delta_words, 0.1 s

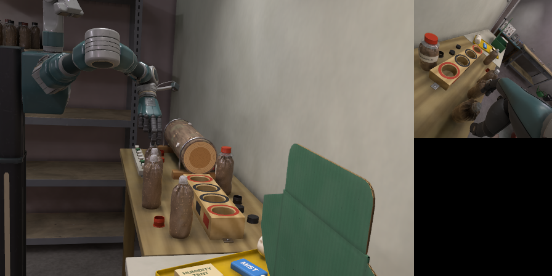R -158 318 1515, 0 100 0, 30 0 -95, 72, tips 15 4 124, 23 91 126, 7 90 125, -10 40 66, -21 39 60. Base. Camera 489, 1 20 98, 100 -7 0

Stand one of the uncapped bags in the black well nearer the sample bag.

R right 4 down 31 close 9t500506500i500497500m500495500r500500499l500500500 B500500500
